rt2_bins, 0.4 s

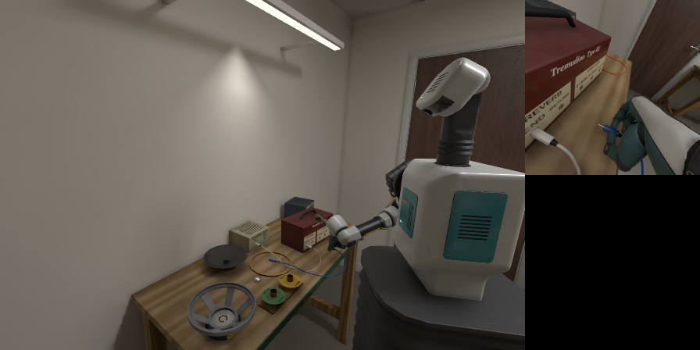R 183 -491 34, 22 -15 -96, -55 -83 0, 0, tips 18 35 107, 19 55 108, 6 45 63, -10 43 56, -22 42 51. Base. Camera 328 620 646, 17 -96 -22, -98 -18 0

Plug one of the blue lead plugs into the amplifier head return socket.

0 158 109 124 128 125 122 255 128 128 128 128 128 128 128 128 128 128 128 128 128 128 128 128 128 128
